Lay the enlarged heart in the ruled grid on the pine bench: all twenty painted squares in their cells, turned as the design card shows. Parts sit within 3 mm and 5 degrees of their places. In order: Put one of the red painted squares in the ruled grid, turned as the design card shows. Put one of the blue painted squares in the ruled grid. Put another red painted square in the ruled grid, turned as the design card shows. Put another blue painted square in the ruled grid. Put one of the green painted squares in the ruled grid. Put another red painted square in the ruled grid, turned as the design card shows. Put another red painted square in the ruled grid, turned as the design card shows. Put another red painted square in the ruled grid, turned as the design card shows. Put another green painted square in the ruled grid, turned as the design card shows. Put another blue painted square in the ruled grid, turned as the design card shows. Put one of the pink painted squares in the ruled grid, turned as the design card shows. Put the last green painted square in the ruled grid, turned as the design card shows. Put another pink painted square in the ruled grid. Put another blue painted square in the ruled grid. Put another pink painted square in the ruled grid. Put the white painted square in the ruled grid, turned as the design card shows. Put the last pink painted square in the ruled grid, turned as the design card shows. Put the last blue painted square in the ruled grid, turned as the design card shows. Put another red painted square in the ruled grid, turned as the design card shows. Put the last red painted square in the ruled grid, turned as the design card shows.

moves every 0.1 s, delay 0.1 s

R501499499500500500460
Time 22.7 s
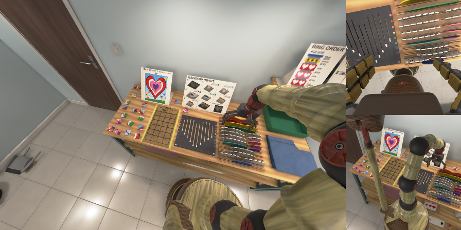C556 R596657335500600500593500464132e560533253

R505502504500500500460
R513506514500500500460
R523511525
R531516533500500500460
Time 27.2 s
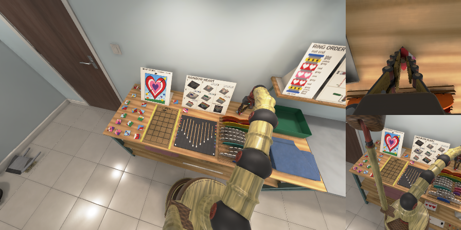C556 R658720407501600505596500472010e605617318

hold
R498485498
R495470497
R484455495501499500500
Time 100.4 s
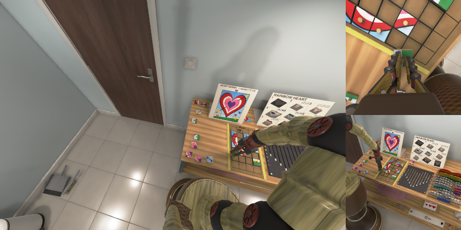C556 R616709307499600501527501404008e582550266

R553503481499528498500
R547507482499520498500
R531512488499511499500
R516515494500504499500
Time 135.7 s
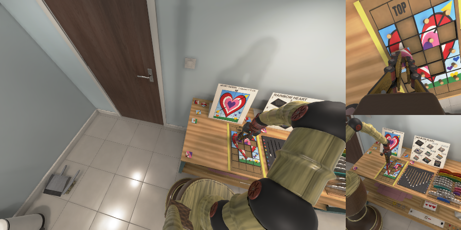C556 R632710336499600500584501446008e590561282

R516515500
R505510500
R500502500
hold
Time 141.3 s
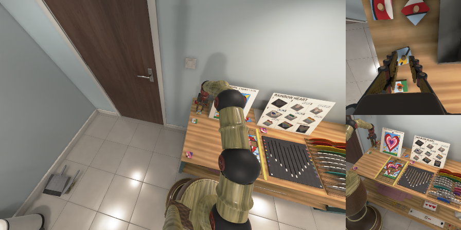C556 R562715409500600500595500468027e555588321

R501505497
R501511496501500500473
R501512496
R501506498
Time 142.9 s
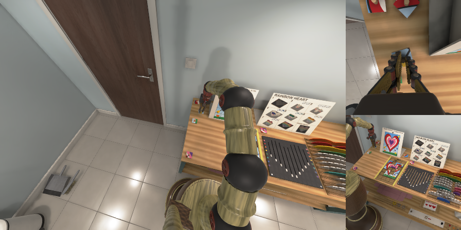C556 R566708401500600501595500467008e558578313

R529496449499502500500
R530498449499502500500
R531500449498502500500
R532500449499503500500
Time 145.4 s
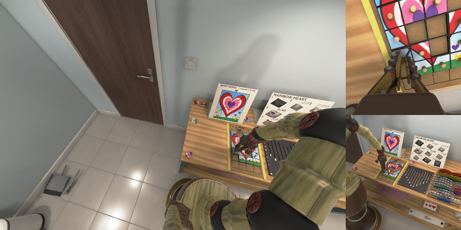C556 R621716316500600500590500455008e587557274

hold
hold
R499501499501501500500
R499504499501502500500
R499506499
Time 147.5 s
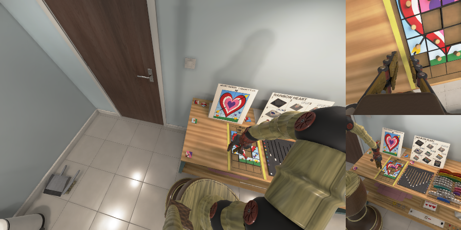C556 R606712315501600501589500454027e579553272

R443498496
R443499496
R443499495
R443499495
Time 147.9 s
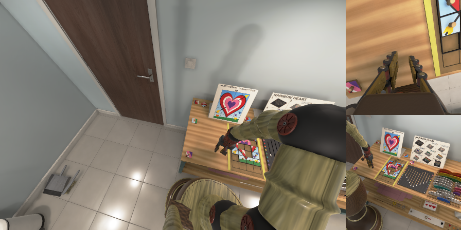C556 R582712314501600500589499454027e566549270

R443499495
R443499495
R443499495
R444499496
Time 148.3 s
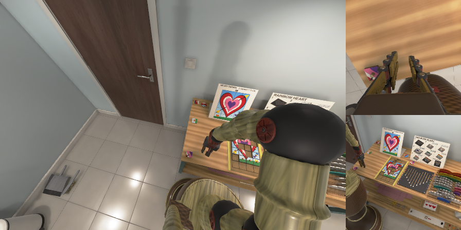C556 R557712312501600500589499454027e554547269

R447501496
R452503496
R464506496
R476508497
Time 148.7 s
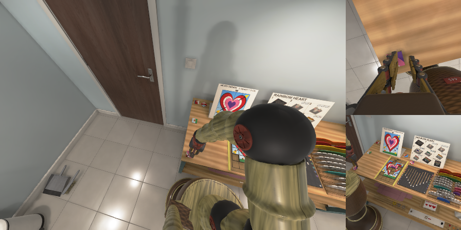C556 R536713311501600501589499454027e543548269

R488505498
R496501499
hold
hold
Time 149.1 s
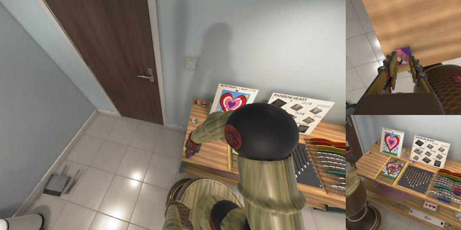C556 R531715311500600500589500454027e539549271

R500506499
R499512499500500500473
R499512499
R500508499
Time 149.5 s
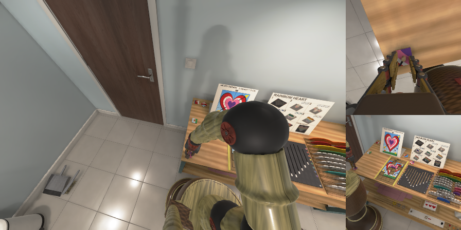C556 R531719311500600500589500454027e539551274

hold
R501500498
hold
hold
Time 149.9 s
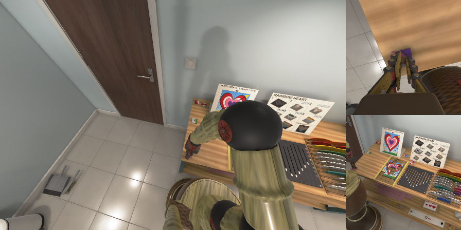C556 R531721311500600500589500454010e538553276

hold
hold
R502486499
R508474500
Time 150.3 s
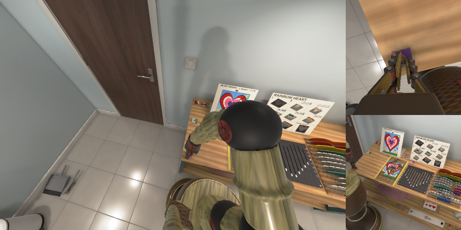C556 R531720310500600500589500454009e538553276

R527471502
R547478505
R559487507499499500500
R562494508
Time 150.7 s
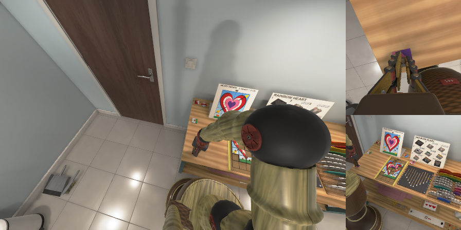C556 R545710313498600501589502454009e546547268

R562497508500499498500
R562498507500498498500
R562498507
R563499507500499498500
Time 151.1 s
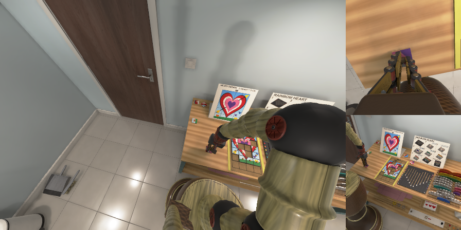C556 R571709316498600500590502456009e559547269

R563499508500499498500
R562499508500499498500
R562499507500498498500
R562499507
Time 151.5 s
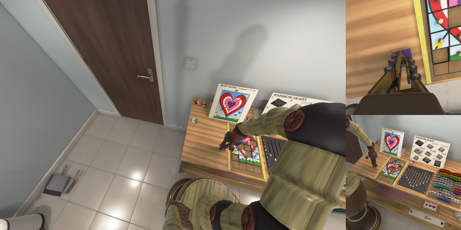C556 R597709320498600500591502458008e571550272

R563500508
R562501508500499499500
R558504507500498499500
R551507506
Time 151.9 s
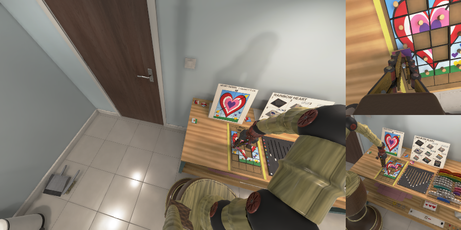C556 R623710323498600500591502459008e585555274

R534512503
R517515501
R505510500
hold
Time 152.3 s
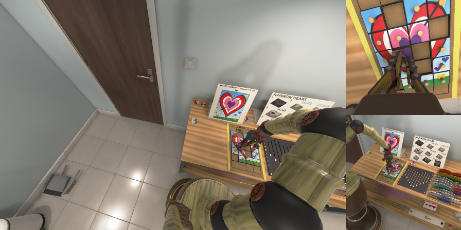C556 R635716325499600500592501460008e594562278

hold
hold
hold
hold
R500502500500501500500
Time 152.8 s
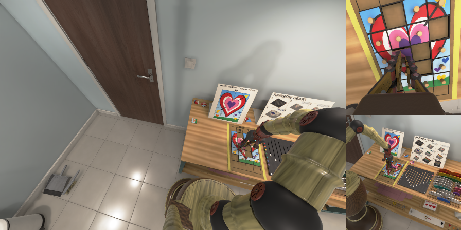C556 R636716325500600500592500460008e595562278

R500504499500502500500
R499506499
R499505499
R499505499
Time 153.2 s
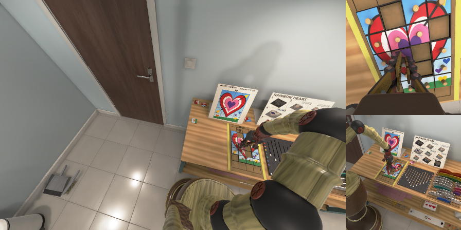C556 R636718325499600500591501459008e595564279

R500503499500500499518
hold
hold
hold
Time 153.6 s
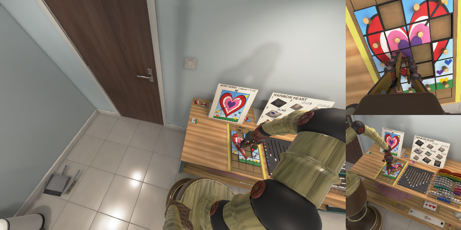C556 R636720325500600500591500459010e596565280

R499499499
hold
hold
hold
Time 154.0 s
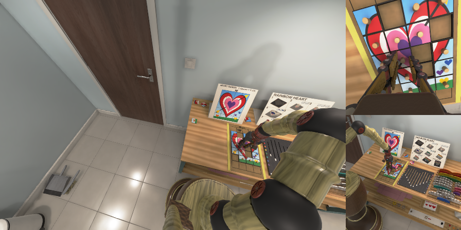C556 R636720325500600500591500459027e596565280

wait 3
R499498499
hold
hold
R495487502
R489477507
R475477517500498500500
R460486526500495500500
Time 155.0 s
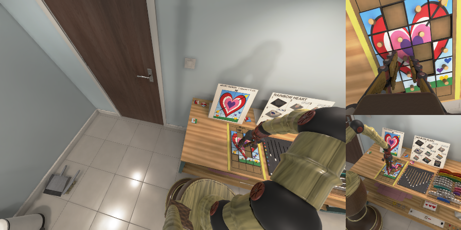C556 R634715326500600500591500458027e593562278

R452493533500493500500
R450497534500492501500
R451498533500491501500
R452498533501490501500
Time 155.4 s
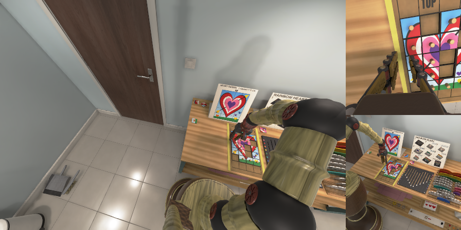C556 R616712339501600500594499467027e583560284

R451498533501490501500
R451499533501491501500
R452499533501491501500
R452499533500491501500
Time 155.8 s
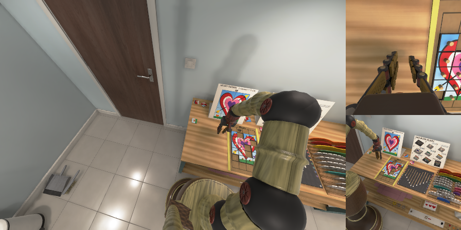C556 R594712354501600500598499481027e572561291

R452498533500491501500
R452498533501490501500
R452499533501490501500
R453500532501491501500
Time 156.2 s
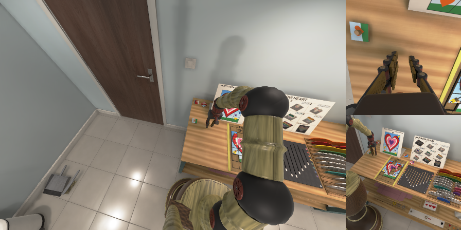C556 R574712368501600499600499495027e561564298

R456501531501491501500
R460502528501491501500
R469505520501492501500
R480507513501494501500
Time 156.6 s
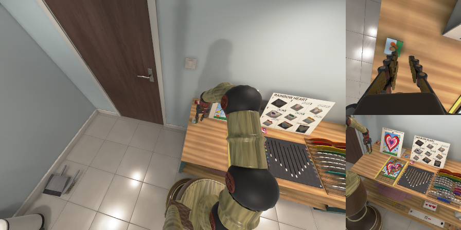C556 R554713382501600499600499508027e551570306

R492505505
hold
hold
R500498498
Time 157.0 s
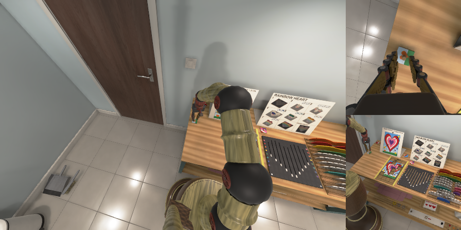C556 R549715385500600500599500514027e549573308

hold
hold
R501498499
R502498499
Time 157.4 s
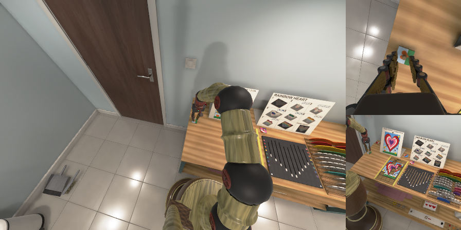C556 R549715385500600500599500514027e549573308

hold
hold
hold
R501505498
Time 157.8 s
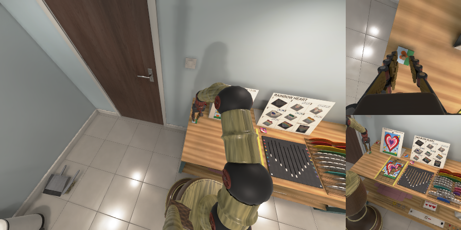C556 R549715385500600500599500513027e549573308

R502511497500500500473
R502512497
R501507499
R501503498
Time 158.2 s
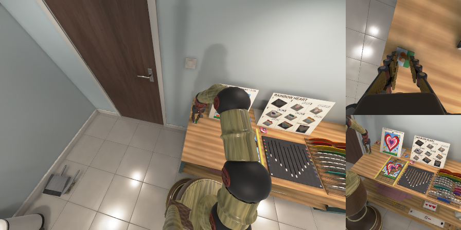C556 R550720385500600500599500513024e549576310

hold
hold
R500498499
hold
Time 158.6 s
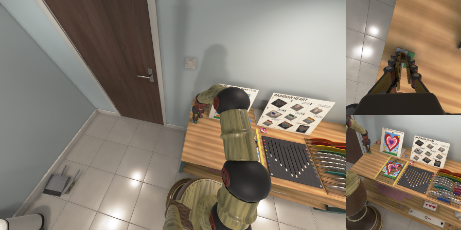C556 R550720385500600500599500513009e549576310

hold
hold
R502485497
R506473492500501500500
